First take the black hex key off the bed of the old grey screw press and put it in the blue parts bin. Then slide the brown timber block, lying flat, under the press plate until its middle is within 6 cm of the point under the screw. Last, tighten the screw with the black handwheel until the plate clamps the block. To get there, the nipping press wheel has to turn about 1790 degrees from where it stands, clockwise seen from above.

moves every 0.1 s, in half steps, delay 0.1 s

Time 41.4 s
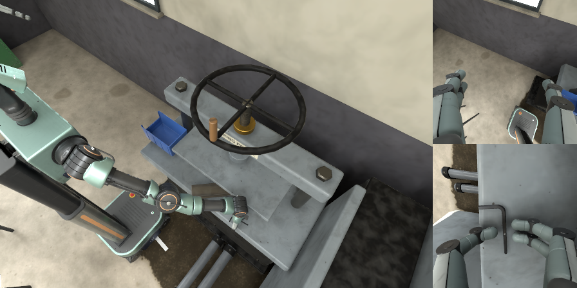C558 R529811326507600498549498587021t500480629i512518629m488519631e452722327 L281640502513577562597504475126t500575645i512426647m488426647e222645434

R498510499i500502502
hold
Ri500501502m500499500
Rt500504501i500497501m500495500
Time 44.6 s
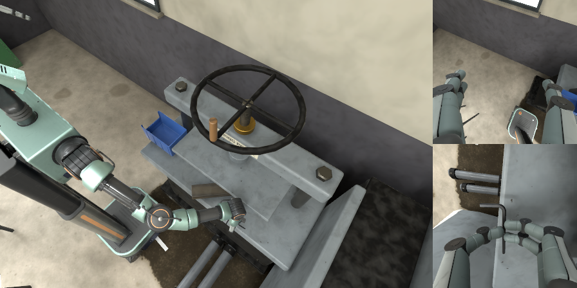C558 R525801320507600498549498587000t500490629i512507630m488505631e446718307 L282640502513577562597504475126t500575645i512426647m488426647e222645434

hold
R487492506498498503500
R449472523496488514500
R413456541493480524500
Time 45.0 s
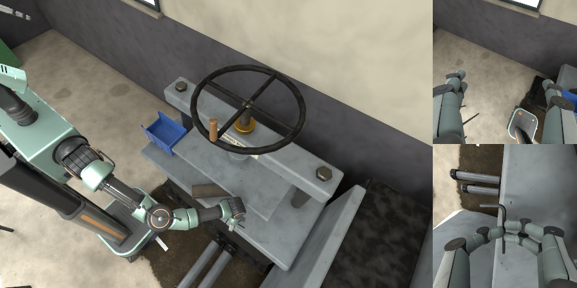C558 R523800321504600497548500588000t500490629i512507630m488505631e446718307 L282640502513577562597504475126t500575645i512426647m488426647e222645434

R401450558493478528500
R404450569496480526500
R410452577498482522500
R415454585500482519500
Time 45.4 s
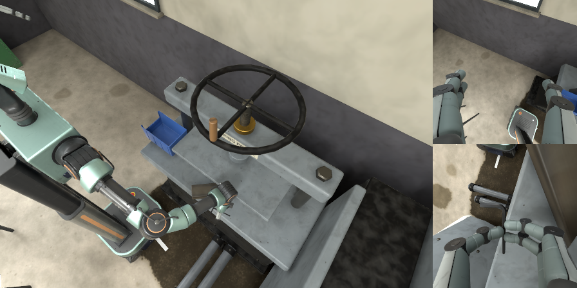C558 R502790334488599492533511594000t500490629i512507630m488505631e446709299 L282640502513577562597504475126t500575645i512426647m488426647e222645434

R424456590503484515500
R431456594507486511500
R432456599511488509500
R436458597512490507500
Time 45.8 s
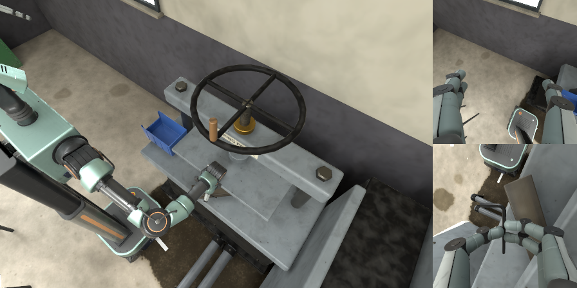C558 R487781354479598493520511597000t500490629i512507630m488505631e446710299 L282640502513577562597504475126t500575645i512426647m488426647e222645434

R435460599515492506500
R436462601518492506500
R438466601519492504500
R437472602521492503500
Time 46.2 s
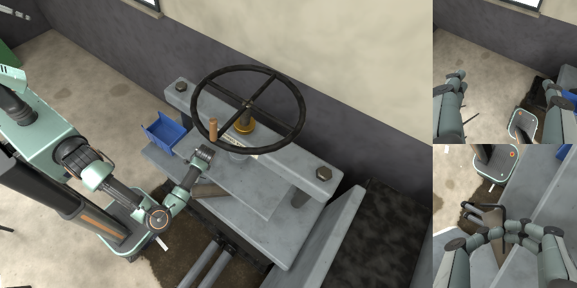C558 R473773375476597502514501599000t500490629i512507630m488505631e444721306 L282640502513577562597504475126t500575645i512426647m488426647e222645434

R437476607523490504500
R437482607524492503500
R438486605524492503500
R437488607526494504500
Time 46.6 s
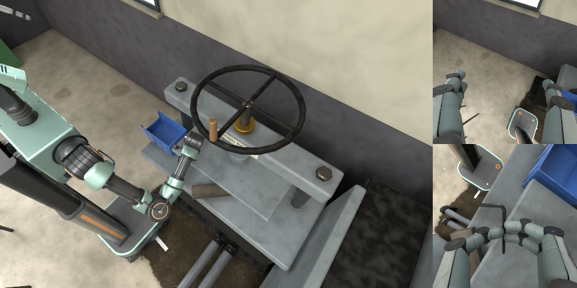C558 R460769398473595517508485599000t500490629i512507630m488505631e439736321 L282640503513577562597504475126t500575645i512426647m488426647e222645434

R441490604526494504500
R440494606526494504500
R439498603523494504500
R435506601520494502500
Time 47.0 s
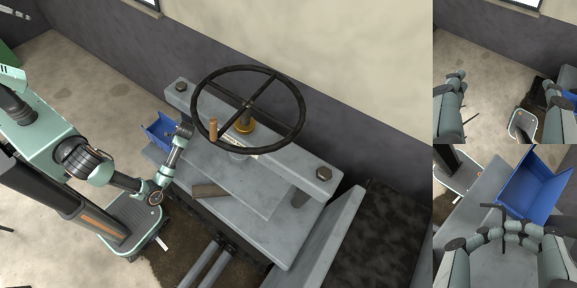C558 R447767422469590532504468595000t500490629i512507630m488505631e428748341 L282640503513577562597504475126t500575645i512426647m488426647e222645434

R435522599515494502500
R436542588511492502500
R440568574506490501500
R449586556501488498500
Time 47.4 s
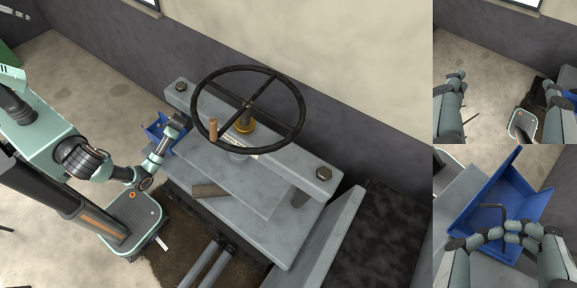C558 R433774443466586539499459591000t500490629i512507630m488505631e411755361 L281640503513577562597504475126t500575645i512426647m488426647e222645434

R459598538498486496500
R469598526496486495500
R480586514494484494500
R493566508494484494500
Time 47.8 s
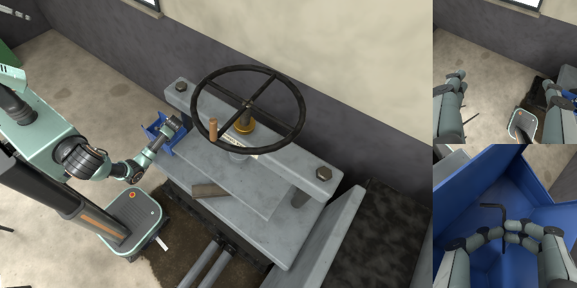C558 R425795451464587533489461591000t500490629i512507630m488505631e398755369 L281640503513577562597504475126t500575645i512426647m488426647e222645434

R500552507496484495500
R505538508497486494500
R504518505
hold
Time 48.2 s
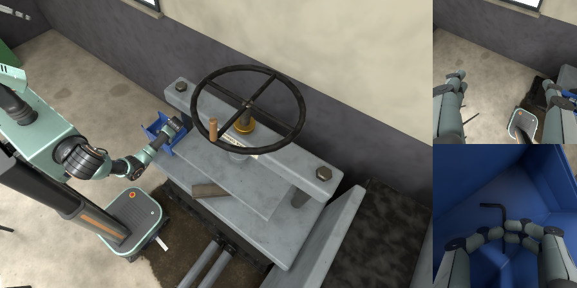C558 R425804453464589526478465591000t500490629i512507630m488505631e398754374 L282640503513577562597504475126t500575645i512426647m488426647e222645434

hold
hold
hold
hold
hold
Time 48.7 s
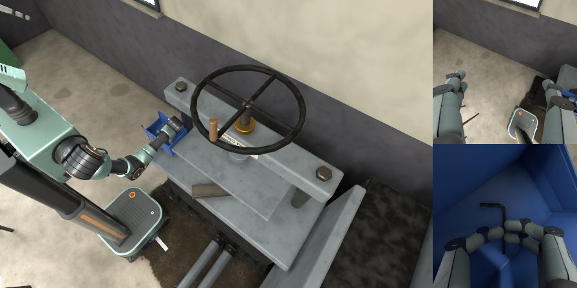C558 R425805453464590526477465591000t500490629i512507630m488505631e398753374 L281640503513577562597504475126t500575645i512426647m488426647e222645434

R501496498
hold
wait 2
Rt500504497i500499499m500497498
Rt500501500i500499500m500499500
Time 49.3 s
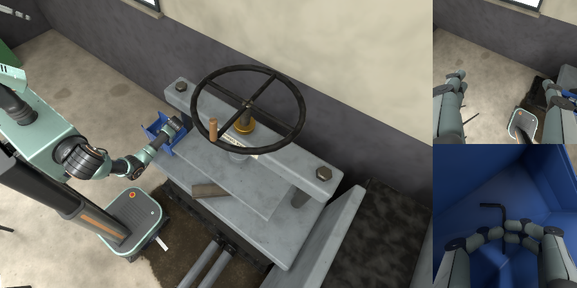C558 R425805453464590526477465591000t500490629i512507630m488505631e398753374 L281640503513577562597504475126t500575645i512426647m488426647e222645434

Rt500499500i500501500m500501500
Rt500497500i500503500m500503500
Rt500496500i500504500m500504500
Rt500494500i500507500m500509500
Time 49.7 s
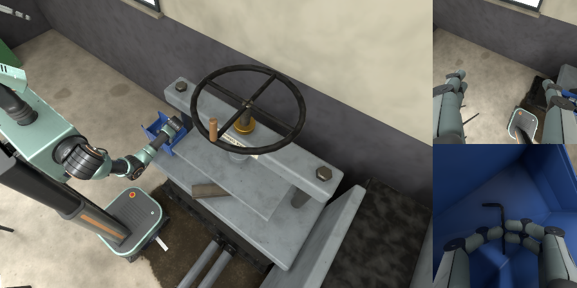C558 R425805453464590526477465591003t500488630i512509630m488507631e398753374 L281640503513577562597504475126t500575645i512426647m488426647e222645434

Rt500494500i500507501m500510500
Rt500496500
hold
hold
